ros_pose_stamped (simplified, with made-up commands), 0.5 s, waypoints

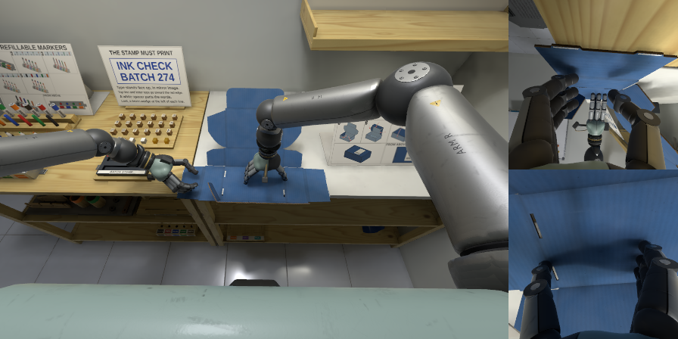R 545 -36 17, 1 0 -100, 3 100 0, 126, tips 0 -75 145, 23 74 146, 0 74 147, -23 74 147. L 519 235 40, 0 -74 -67, 100 -1 1, 45, tips 0 32 145, 23 -30 147, 0 -31 147, -23 -30 147. Base. Head 1 55. Camera 125 3 670, 57 1 -82, 1 -100 0
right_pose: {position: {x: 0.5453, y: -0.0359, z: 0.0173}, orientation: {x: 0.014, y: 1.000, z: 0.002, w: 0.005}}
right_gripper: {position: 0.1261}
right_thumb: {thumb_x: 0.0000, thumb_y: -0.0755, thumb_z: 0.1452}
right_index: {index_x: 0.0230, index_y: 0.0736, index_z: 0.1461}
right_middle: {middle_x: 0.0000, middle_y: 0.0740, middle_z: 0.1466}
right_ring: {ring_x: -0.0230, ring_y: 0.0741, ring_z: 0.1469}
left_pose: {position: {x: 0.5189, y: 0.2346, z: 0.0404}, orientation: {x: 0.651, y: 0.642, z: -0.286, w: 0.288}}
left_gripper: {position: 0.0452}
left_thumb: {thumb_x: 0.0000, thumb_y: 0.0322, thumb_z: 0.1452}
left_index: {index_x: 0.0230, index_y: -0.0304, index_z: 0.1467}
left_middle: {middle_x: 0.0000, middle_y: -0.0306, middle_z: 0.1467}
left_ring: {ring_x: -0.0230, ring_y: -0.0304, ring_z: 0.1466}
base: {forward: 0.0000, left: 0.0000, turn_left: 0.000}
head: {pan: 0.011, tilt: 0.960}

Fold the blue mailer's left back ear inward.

right_pose: {position: {x: 0.5415, y: -0.0368, z: 0.0071}, orientation: {x: 0.011, y: 1.000, z: 0.003, w: 0.000}}
right_gripper: {position: 0.1169}
right_thumb: {thumb_x: 0.0000, thumb_y: -0.0677, thumb_z: 0.1483}
right_index: {index_x: 0.0230, index_y: 0.0689, index_z: 0.1477}
right_middle: {middle_x: 0.0000, middle_y: 0.0712, middle_z: 0.1476}
right_ring: {ring_x: -0.0230, ring_y: 0.0731, ring_z: 0.1469}
left_pose: {position: {x: 0.6163, y: 0.2232, z: 0.0451}, orientation: {x: 0.651, y: 0.642, z: -0.286, w: 0.287}}
left_gripper: {position: 0.0450}
left_thumb: {thumb_x: 0.0000, thumb_y: 0.0324, thumb_z: 0.1449}
left_index: {index_x: 0.0230, index_y: -0.0299, index_z: 0.1470}
left_middle: {middle_x: 0.0000, middle_y: -0.0300, middle_z: 0.1469}
left_ring: {ring_x: -0.0230, ring_y: -0.0306, ring_z: 0.1466}
base: {forward: 0.0000, left: 0.0001, turn_left: -0.001}
